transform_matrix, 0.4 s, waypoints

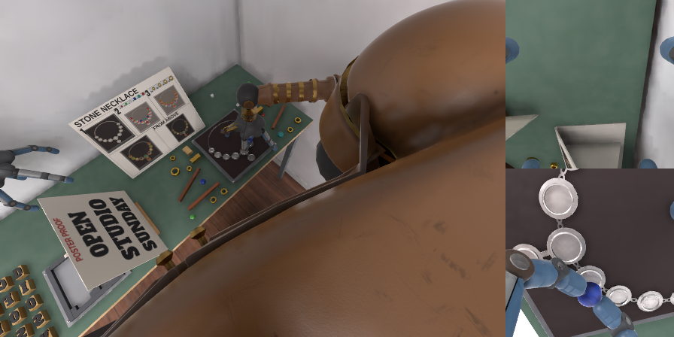R 464 -316 48, 0 0 -100, 55 -84 0, 17, tips 0 -18 162, 115 0 177, 0 18 162, -124 0 174. L 737 417 168, 2 -20 -98, 68 72 -13, 190, tips 0 105 179, 105 0 179, 0 -105 179, -105 0 179. Base. Camera 83 -36 811, 31 -25 -92, -61 -79 0
right matrix: 0.836 0.548 -0.005 0.464 0.548 -0.836 -0.001 -0.316 -0.005 -0.001 -1.000 0.048; gripper: 0.017; thumb: 0.000 -0.018 0.162; index: 0.115 0.000 0.177; middle: 0.000 0.018 0.162; ring: -0.124 0.000 0.174
left matrix: -0.731 0.683 0.022 0.737 0.665 0.718 -0.204 0.417 -0.155 -0.134 -0.979 0.168; gripper: 0.190; thumb: 0.000 0.105 0.179; index: 0.105 0.000 0.179; middle: 0.000 -0.105 0.179; ring: -0.105 0.000 0.179
base: 0.000 0.000 0.000

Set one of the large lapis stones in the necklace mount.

right matrix: 0.836 0.548 -0.004 0.464 0.548 -0.836 0.000 -0.315 -0.004 -0.002 -1.000 0.036; gripper: 0.003; thumb: 0.000 -0.017 0.161; index: 0.123 0.000 0.173; middle: 0.001 0.016 0.161; ring: -0.133 0.000 0.168
left matrix: -0.731 0.683 0.021 0.737 0.665 0.718 -0.203 0.418 -0.154 -0.134 -0.979 0.168
